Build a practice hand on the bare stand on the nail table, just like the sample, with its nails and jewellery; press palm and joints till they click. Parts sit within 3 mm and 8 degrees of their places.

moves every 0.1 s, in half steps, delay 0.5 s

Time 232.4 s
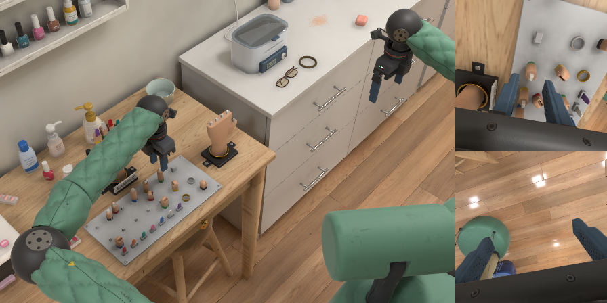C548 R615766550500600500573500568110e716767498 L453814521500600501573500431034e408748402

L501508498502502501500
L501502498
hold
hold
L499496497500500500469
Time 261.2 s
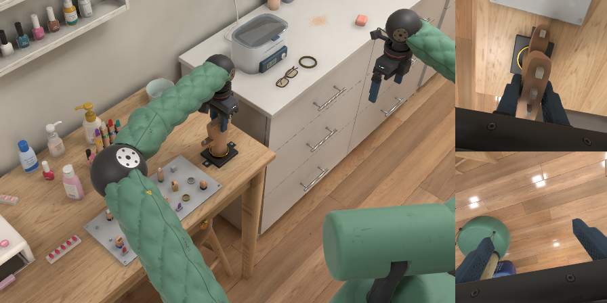C548 R615766550500600500573500568110e715767499 L497802549500600500428500569028e446722434

hold
hold
L501486498
L501466498
L495436496e514480502
L487408490e511468494
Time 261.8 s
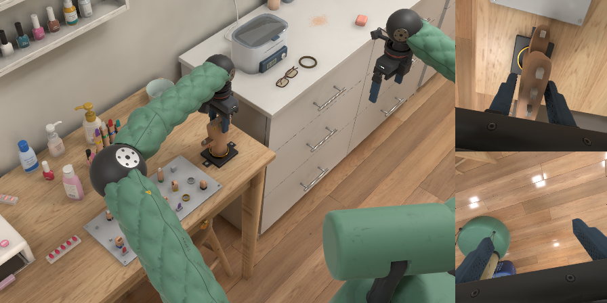C548 R615766550500600500573500568110e715767498 L497802549500600500428500569039e446722434

L466414474500500500495e491472481
L435456454e461488463
L410498441e440504452
L406526439e438518453
L407540438e438524453
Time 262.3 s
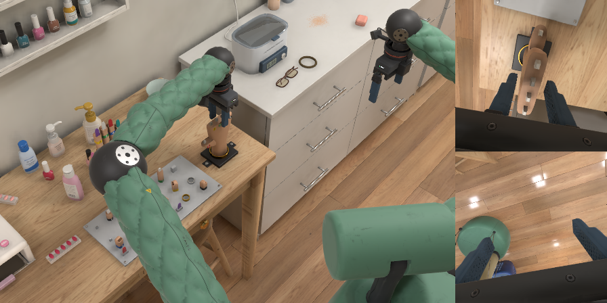C548 R615766550500600500573500568110e715767498 L496793549500600500428500569039e447719433

L414542438e441526455
L413546440e444528454
L416552442e449534458
L428564449e457540468
L443574460e467546481
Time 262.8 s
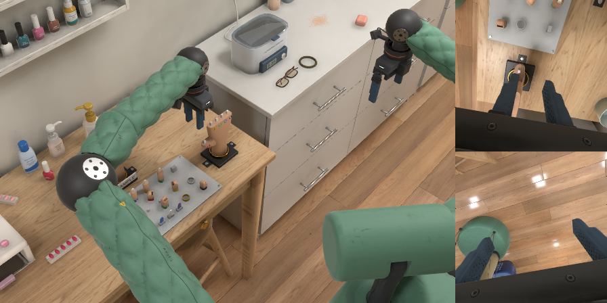C548 R615766550500600500573500568110e715767499 L475790535500600500428500569034e431714417

L467564477e483542499
L484550486e492534508
L496528494
hold
hold
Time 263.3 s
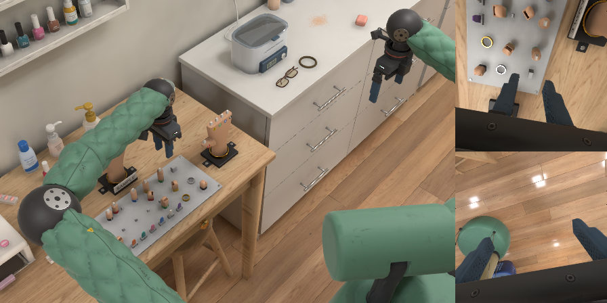C548 R615766550500600500573500568110e716767498 L456804522500600500428500569034e418719405

hold
hold
L500510500500500500497
L500526500
L501540498
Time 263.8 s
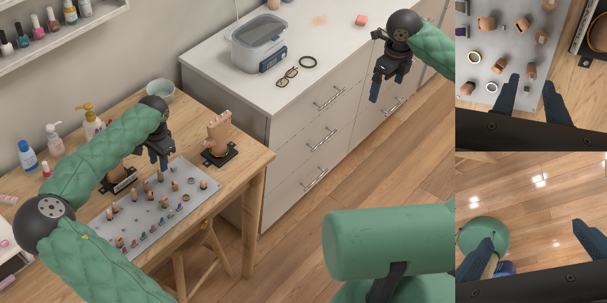C548 R615766550500600500573500568110e716767498 L453813520500600500428500569034e415725403

L499542497
L502534496
L501520498e506516516
L501510498
hold
hold
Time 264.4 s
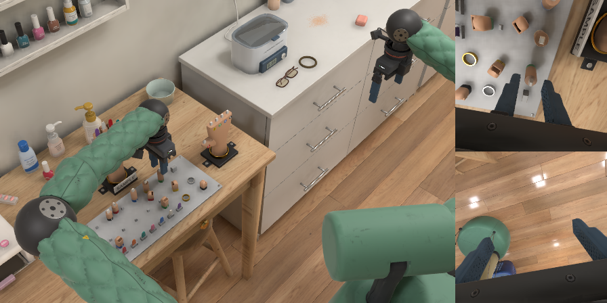C548 R615766550500600500573500568110e716767498 L453818521500600500428500569031e415728404

L499496497500500500469
hold
hold
hold
hold
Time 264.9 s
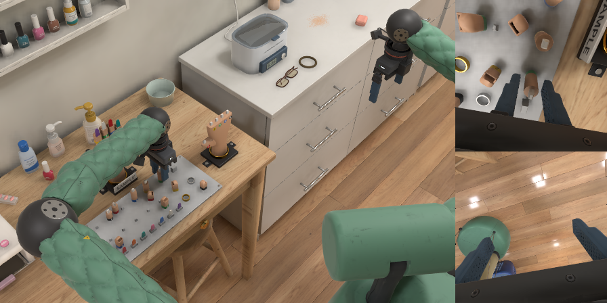C548 R615766550500600500573500568110e716767498 L453824521500600500428500569031e415730406

hold
L501476498
L501452498
L503420499e511470500
L510400502e516462503
L529394515e530460517
L549404528e541466535
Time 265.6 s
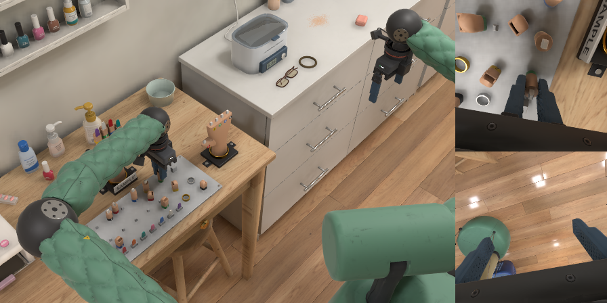C548 R615766550500600500573500568110e716767498 L453824521500600500428500569017e415730405

L567418540e551476553
L578428547e560480563
L583442549e565486566
L587442551e571488568
L586442553e574490570
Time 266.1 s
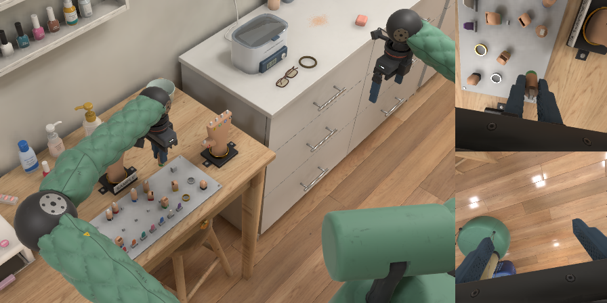C548 R615766550500600500573500568110e716767498 L456804522500600500427500569017e417721404

L585444550e575494568
L579462548e572504564
L569482541e566512559
L545504526
L520518509
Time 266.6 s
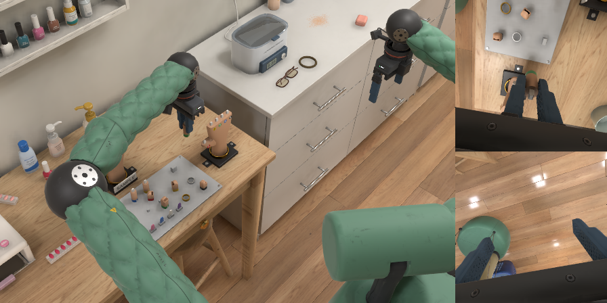C548 R615766550500600500573500568110e715767498 L478785536500600499428500569017e435712420

L501516498
hold
hold
hold
L503502497
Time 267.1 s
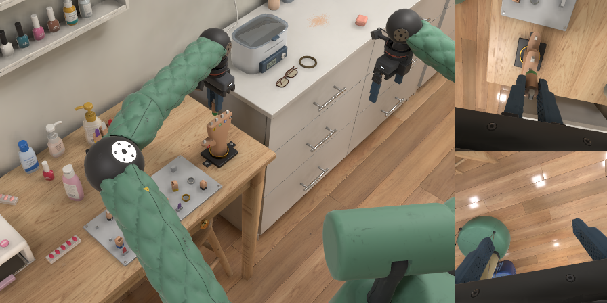C548 R615766550500600500573500568110e715767499 L495781547500600499427500569017e447712430

L502510496
L502516496500502500500
L499518497
L499520497
L501522498
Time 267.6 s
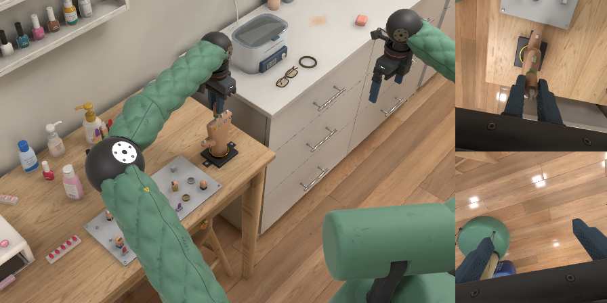C548 R615766550500600500573500568110e715767498 L495782547500600500428500569017e447713430

L501518498
hold
L501502498
L501496498
hold
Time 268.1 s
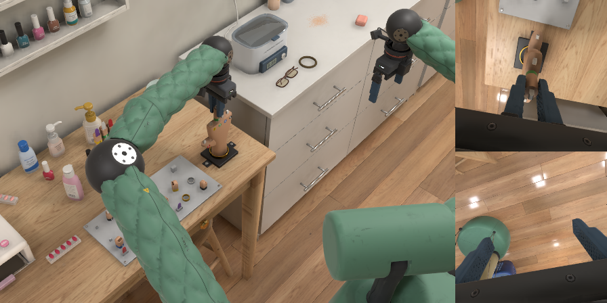C548 R615766550500600500573500568110e715767498 L495786547500600500428500570017e446715431

hold
hold
L502496496502500501510
hold
hold
